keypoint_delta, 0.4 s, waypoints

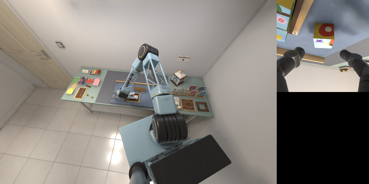R -214 1063 675, -23 78 58, -93 0 -37, 76, tips 0 -52 176, 30 125 157, 0 48 178, -30 120 161. Base. Head -22 57. Camera 1153, 0 84 54, 100 0 0

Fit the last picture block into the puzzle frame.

R498528503468499487531499512t500518500i500499500m500482500r500505495 B500500500
